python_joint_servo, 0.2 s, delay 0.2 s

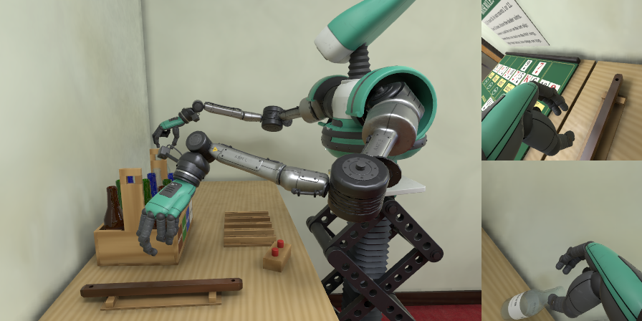R joints 67 49 -45 66 61 -52 -12, 699 -408 1012, 27 -15 -95, 94 27 22, 42, tips 15 18 124, 24 75 125, 6 75 125, -10 40 66, -22 39 59. L joints 53 49 -47 97 25 -94 85, 574 337 928, 8 -2 -100, -59 -81 -3, 34, tips 15 -23 124, 24 -71 125, 6 -71 125, -10 -40 66, -22 -39 59. Torso joints 276. Base. Camera 430 953 1238, -4 -98 -21, -100 4 -1
right.servo_j([1.177, 0.862, -0.779, 1.146, 1.060, -0.905, -0.217])
right.gripper.move(0.042)
right.move_thumb(0.015, 0.018, 0.124)
right.move_index(0.024, 0.075, 0.125)
right.move_middle(0.006, 0.075, 0.125)
right.move_ring(-0.010, 0.040, 0.066)
right.move_little(-0.022, 0.039, 0.059)
left.servo_j([0.919, 0.858, -0.815, 1.687, 0.444, -1.640, 1.483])
left.gripper.move(0.034)
left.move_thumb(0.015, -0.023, 0.124)
left.move_index(0.024, -0.071, 0.125)
left.move_middle(0.006, -0.071, 0.125)
left.move_ring(-0.010, -0.040, 0.066)
left.move_little(-0.022, -0.039, 0.059)
torso.move(0.276)
base.move(0.000, 0.000, 0.000)

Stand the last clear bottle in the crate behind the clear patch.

right.servo_j([1.239, 0.800, -0.773, 0.967, 1.031, -0.855, -0.291])
right.move_thumb(0.015, 0.019, 0.124)
right.move_little(-0.021, 0.039, 0.059)
left.servo_j([0.847, 0.788, -0.796, 1.690, 0.354, -1.761, 1.785])
left.move_thumb(0.015, -0.022, 0.124)
left.move_middle(0.006, -0.072, 0.125)
left.move_little(-0.021, -0.039, 0.059)
